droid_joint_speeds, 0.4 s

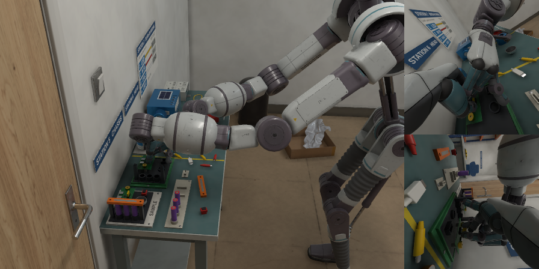R joints 60 5 -54 68 -119 19 99, 857 248 872, 80 26 -54, -11 95 30, 0, tips 81 107 104, 24 71 156, 9 55 93. L joints 66 20 -16 50 66 -85 -80, 865 259 857, 7 -7 -99, -20 98 -9, 5, tips 19 -38 153, 26 -70 155, 9 -56 79. Torso joints 517. Base. Camera 504 1614 1807, 10 -85 -52, -99 -11 -1

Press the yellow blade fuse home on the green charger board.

[0.00, 0.00, 0.00, -0.01, 0.02, 0.00, -0.01, 1.00, 0.000, 0.000, -0.001, 0.000, 0.000, 0.000, 0.000, 0.000, 0.000, 0.00, 0.00, 0.00, 0.00, 0.00, 0.00, 0.00, 1.00, 0.000, 0.000, 0.000, 0.000, 0.000, 0.000, 0.000, 0.000, 0.000, 0.000, 0.000, 0.000, 0.000]
